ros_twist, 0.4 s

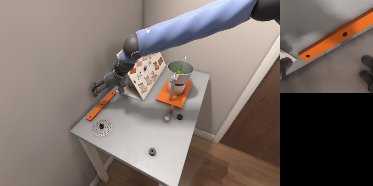R 1054 54 72, 50 19 -84, 10 96 27, 124, tips 0 -74 177, 15 73 178, -15 73 178. Base. Camera 453 280 618, 59 -44 -68, -60 -80 -1

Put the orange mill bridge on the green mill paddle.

twist: {linear: {x: -0.004, y: 0.027, z: -0.007}, angular: {x: -0.01, y: 0.01, z: 0.34}}
gripper: {position: 0.124}
thumb: {thumb_x: 0.000, thumb_y: 0.000, thumb_z: 0.000}
index: {index_x: 0.000, index_y: 0.000, index_z: 0.000}
middle: {middle_x: 0.000, middle_y: -0.003, middle_z: 0.001}
cmd_vel: {linear: {x: 0.000, y: 0.000}, angular: {z: 0.000}}
